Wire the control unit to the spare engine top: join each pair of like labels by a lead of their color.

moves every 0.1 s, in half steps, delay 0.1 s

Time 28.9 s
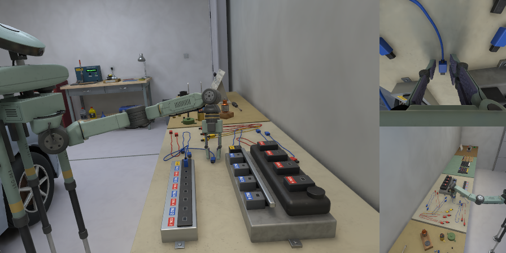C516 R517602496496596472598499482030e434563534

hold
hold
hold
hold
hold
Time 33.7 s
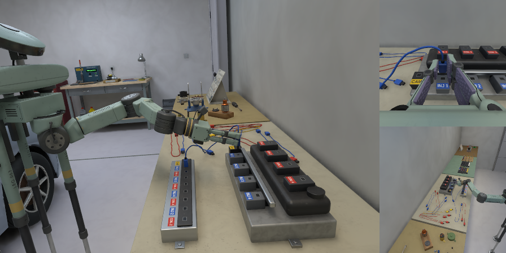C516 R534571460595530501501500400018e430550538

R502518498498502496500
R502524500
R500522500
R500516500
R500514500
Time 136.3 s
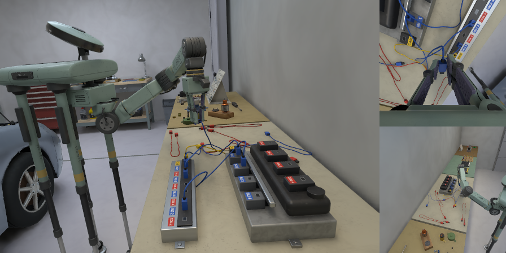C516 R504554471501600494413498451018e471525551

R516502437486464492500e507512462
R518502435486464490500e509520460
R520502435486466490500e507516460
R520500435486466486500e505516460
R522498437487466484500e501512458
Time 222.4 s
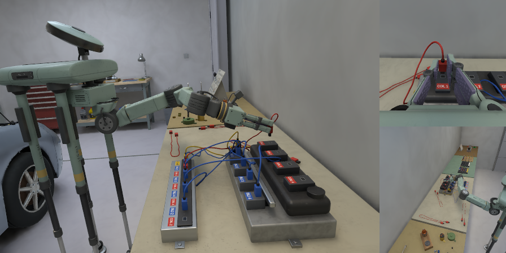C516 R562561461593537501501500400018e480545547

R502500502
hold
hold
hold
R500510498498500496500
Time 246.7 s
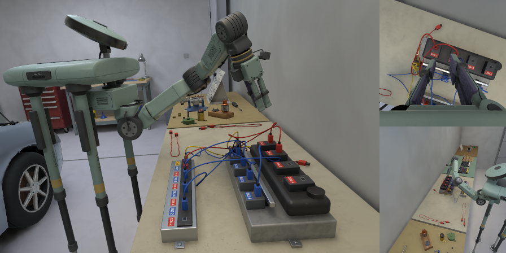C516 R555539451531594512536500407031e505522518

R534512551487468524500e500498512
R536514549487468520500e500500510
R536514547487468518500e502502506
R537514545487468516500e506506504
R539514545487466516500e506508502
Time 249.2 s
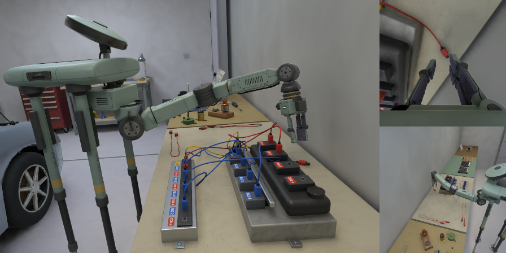C516 R598585476512597477588500547031e514545535

R502540496498470500500
R500528500500482500500
R500514500500492500500
hold
hold
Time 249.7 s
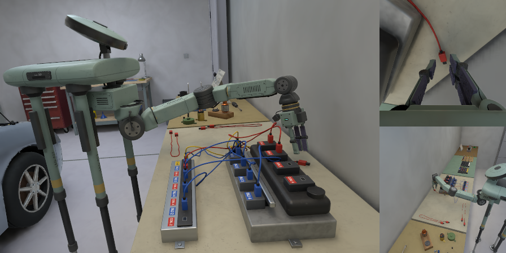C516 R598592475516596478580500560031e514547538

hold
R500520500500498500500
R500538500498498498500
R500546500
R500538500
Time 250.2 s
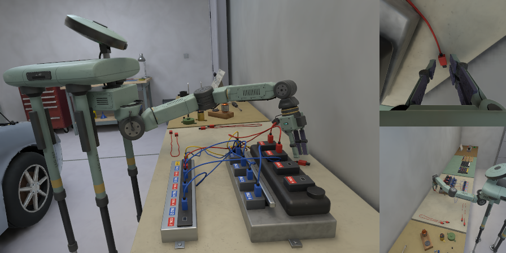C516 R598598475517596478579500561031e515550541

R500526498
R498516500
hold
R500502500500498500500
hold
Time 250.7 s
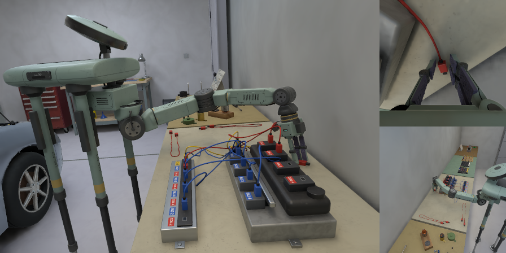C516 R598602475517596478579500562031e515552542

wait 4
R502502500
hold
hold
hold
R500502500500500500469
hold
hold
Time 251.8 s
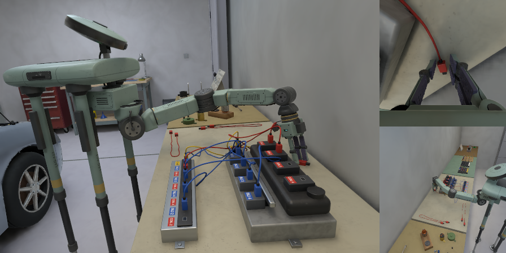C516 R598602475517596478579500562024e515552541

R500502498
hold
hold
hold
hold
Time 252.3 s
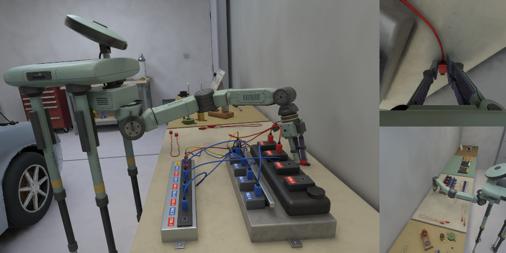C516 R598602475517596478579500562018e515552541

R500494500
R500482502
R498458508500504500500
R493434516502510502500
R489416526502520502500
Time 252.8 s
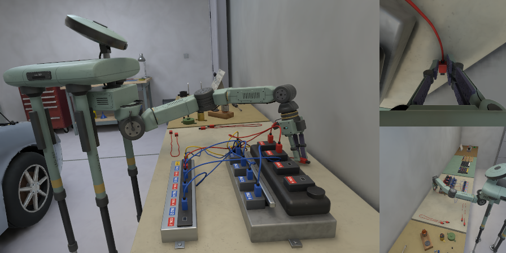C516 R598594477516596478581500559018e514548541

R485414538504530502500
R480414549506536502500
R476422557506538504500
R472424563508538504500
R470432565510536504500
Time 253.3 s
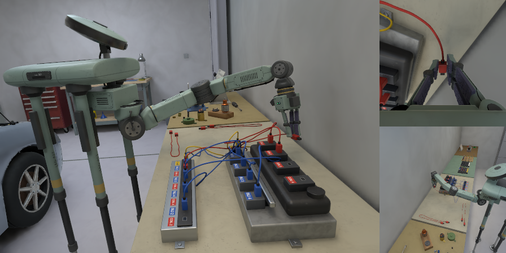C516 R592573490507597479595500532018e511539542

R470434565514536504500
R468438569516536503500
R468444567518534503500
R470450561522532503500
R476460547522526503500
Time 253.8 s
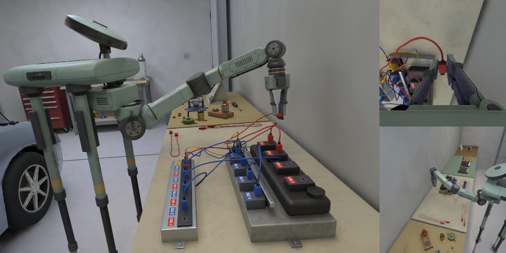C516 R585558505501599489600500504018e507530543

R485474530516518501500
R491488516510510500500
R498496508
hold
hold
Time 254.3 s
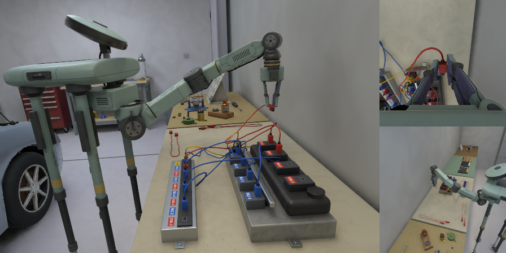C516 R582553511499600500600501492018e505528543

hold
B498498500
B491494500
B482487500
R496496498 B472481501
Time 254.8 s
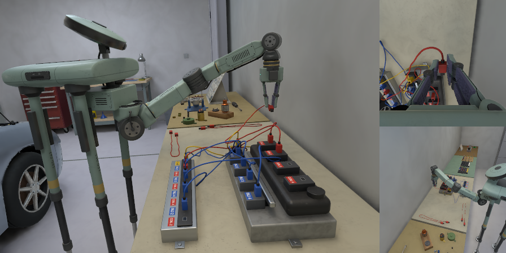C516 R578554510499600499600501492018e501528541

R496496498 B463474501
B455469501
R496496500500500498500 B450465501
B447463501
B443460501
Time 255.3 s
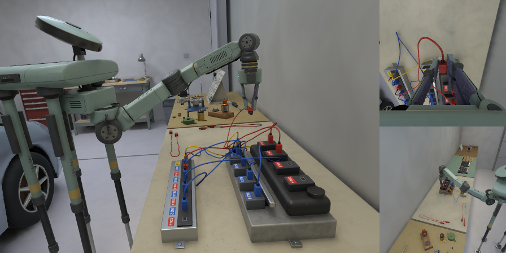C516 R552553502500600500600500493018e474527533

B443460501
R498498498 B446462501
B449464501
B455469501
B460473500
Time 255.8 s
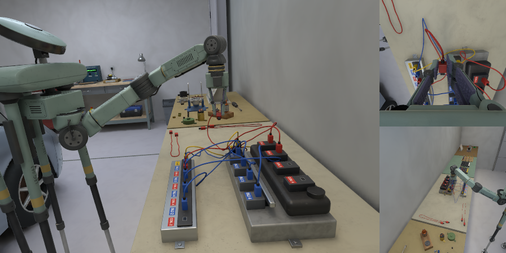C516 R517553490500600500600500493018e442528523

B468478500
B477484500
B488491501
R504502502500500502500
hold
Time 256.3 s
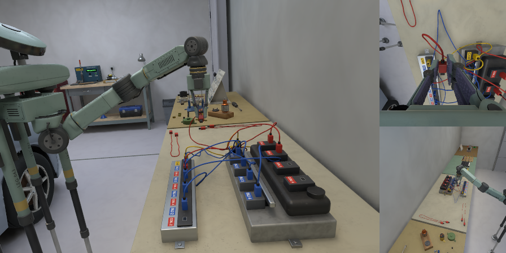C516 R507553487500600500600500493018e431528518

hold
R498500498
hold
R500500500
hold
hold
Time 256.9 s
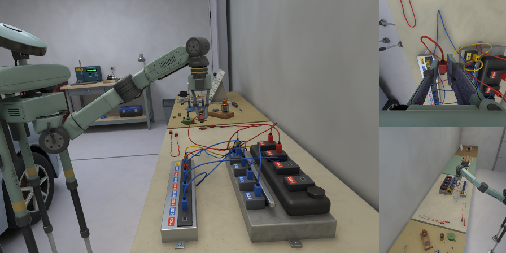C516 R508553487500600500600500493018e431528518

hold
hold
R500494490502506500500
R499484478504514500500
R498472458506524498500
R498464440510532498500
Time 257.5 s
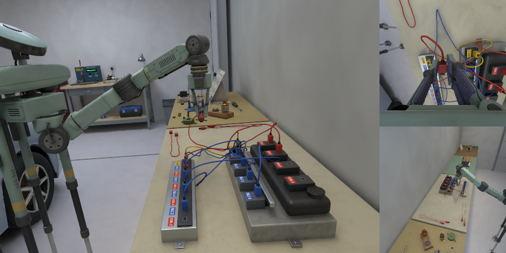C516 R508550483500600502599500484018e432526513

R499464426512536496500
R497468416512538495500
R496474414512538494500
R496478414514538493500
R496484408514536491500
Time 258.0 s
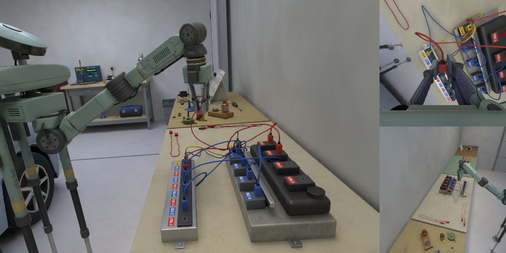C516 R507542459507599513586500449018e431523491

R494490410514536491500
R494494410514536489500
R494498412515534487500
R492500410515532485500
R490502407515532485500
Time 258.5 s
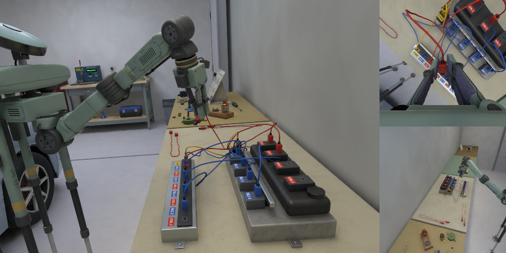C516 R505541438522595521569501427018e429522476

R488502409513532483500
R488502411513532481500
R486504411513530477500
R482506411513528475500
R479506415511528474500e496500488
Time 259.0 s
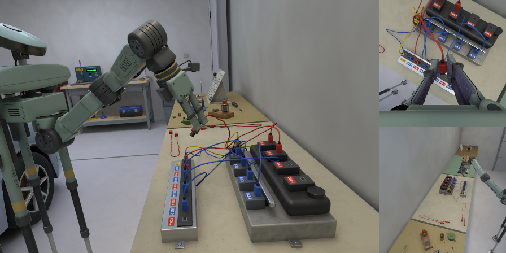C516 R501542413548584524544500410018e426521470

R477508415511528474500e503510486
R475514415511526472500e511524484
R471520417509524470500e513526487
R469536427507522470500e518532497
R470552441507522468500e524536507
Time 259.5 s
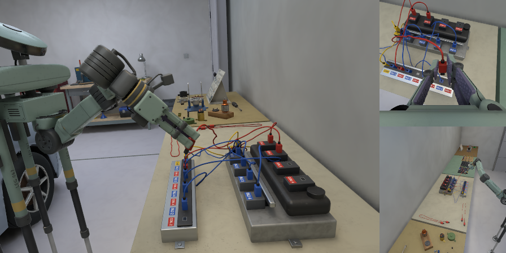C516 R494548392573567518524500403018e428527467

R474570455507520466500e525534517
R475582465505520466500
R479588479503518466500
R480590489503518468500
R484586495503516468500
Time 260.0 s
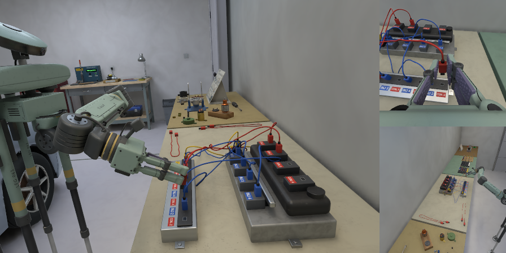C516 R488567385590543507508500400018e434534471

R486574499503512470500
R490550502501508480500
R494532500500504490500
R498514500
R500504500
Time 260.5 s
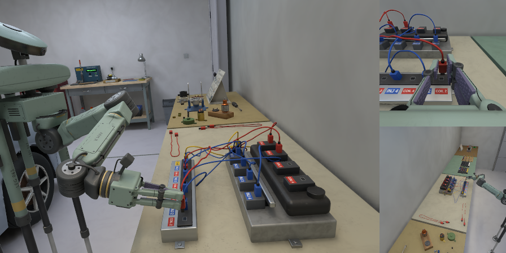C516 R486580385596527501501500400018e436539471

hold
hold
hold
R504508504
R506514506498502500500
R506520506
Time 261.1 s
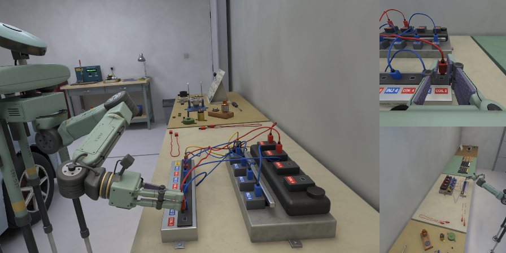C516 R486581386596528501501500400018e436540472

R502520502
R500518500
R500516500
R500516500
R500520500500500502500
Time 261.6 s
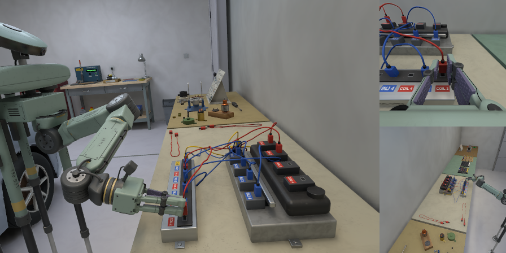C516 R487586386596528500500499400018e437542472

R504528502502500504500
R506536504504500506500
R508542506504500508500
R512550506504500510500
R512544508504498510500
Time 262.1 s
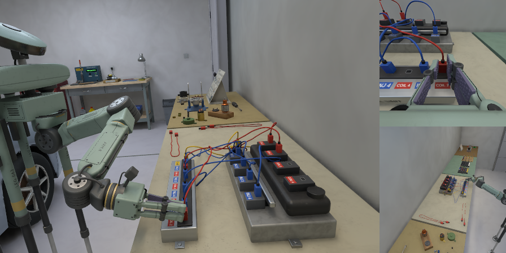C516 R487589386596528500500499400018e438545472

R512542506
R508528504504498508500
R504514502504500504500
R502504500502500502500
R500496500502500500500
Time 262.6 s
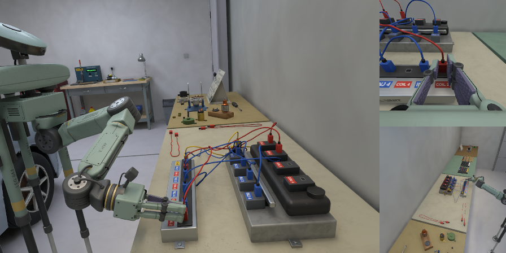C516 R487589386596528500500499400018e438545472

R500494500
hold
hold
R500498500500500500500
hold
hold
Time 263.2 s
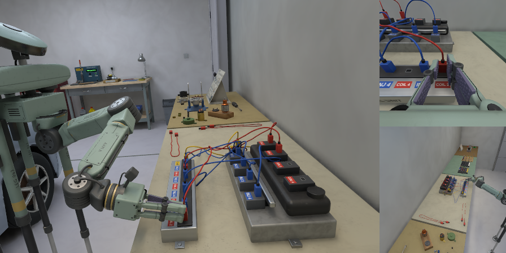C516 R487589386596529500500499400018e438544472

hold
R498498500500500498513
R500496500
hold
R500500500
R496500500
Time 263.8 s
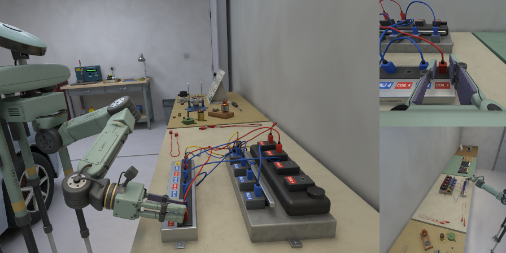C516 R487588386596528500500499400031e438544472

R482494499
R464486501500500504500
R440468500500500510500
R429454511499500518500
R442448542501502528500
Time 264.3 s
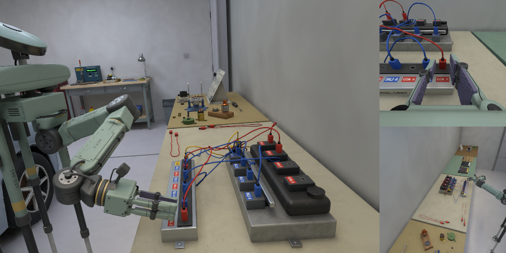C516 R477583386595532500500499400031e436540473

R469456575501504534500
R486470602501504536500
R491486612501504536500
R495496618503504536500
R497500620503506536500
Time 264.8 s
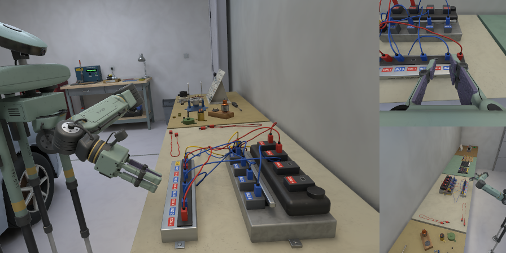C516 R470575408581559496496499400031e437534503

R499502620503508536500
R499502618503508536500
R497504618505510534500
R497504620505512534500
R499504620505512534500
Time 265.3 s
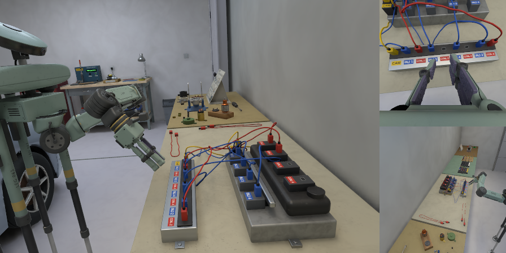C516 R469575438559580492488500401031e430541535

R499504620507514534500
R499504620507516534500
R499504618507516532500
R499506620509518530500e447512564
R497506620511520530500e446498556
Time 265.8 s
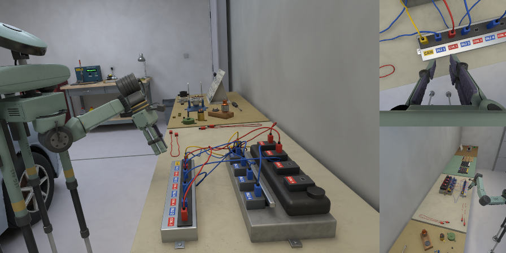C516 R469576472530595491472499404031e418549557

R497504618511520528500e442480548
R497504614511522526500e446480540
R497504616511524524500e447472532
R497506614511526522500e453476526
R497504616513526521500e453466520
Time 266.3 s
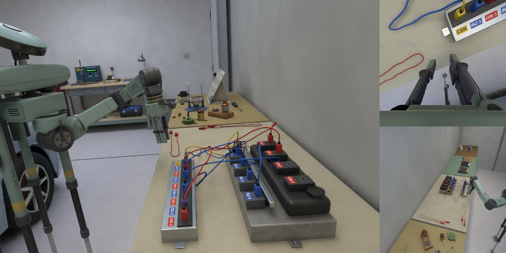C516 R468578502506600496453499412031e404544567

R495504614513528519500e459474516
R495506616513530517500e467488515
R495506614511532514500e465482513
R495506614511532512500e464478511
R493504614512532510500e467488513
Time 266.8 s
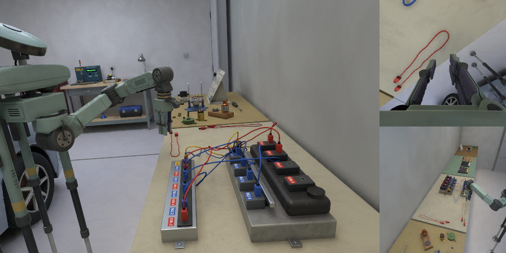C516 R467579529493600505433499426031e394538570

R493506616512534508500
R493506616512534506500
R493506612512534504500e464488511
R493506614510534504500e458480508
R493506616510536504500
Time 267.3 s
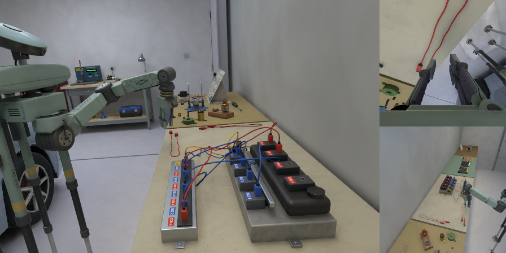C516 R465580562489598518413500451031e385537574

R493510614508536502500
R493518614508536502500
R492524606506534500500
R492536590504534500500
R495542566504528500500
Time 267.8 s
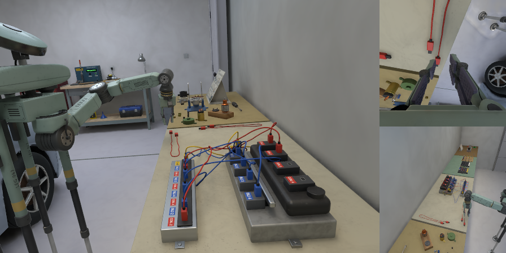C516 R462584588494597525403500477031e377541578

R499540534504518500500
R500530512502510500500
R502514500
hold
hold
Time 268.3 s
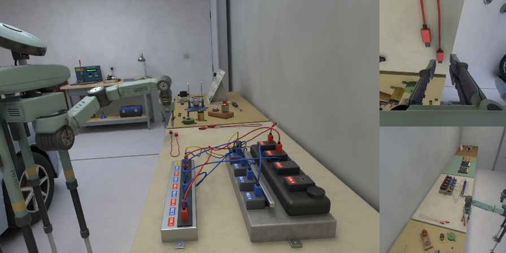C516 R462592595496596527401499489031e375544580

hold
R508520496500502498500
R512538495
R510546496
R504538498
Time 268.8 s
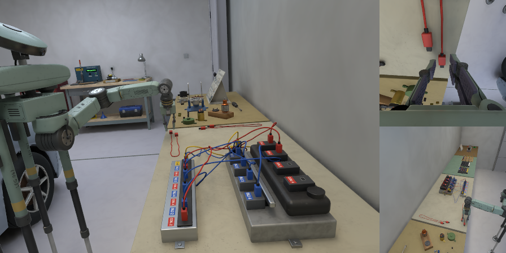C516 R464598594497596527401500490031e375547581

R500526500
R500516500
R500508500
R500502500
hold
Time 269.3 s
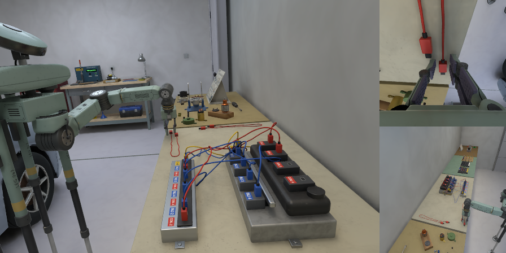C516 R464602594497596527401500490031e375549581

hold
R500500500500500500469
hold
hold
hold
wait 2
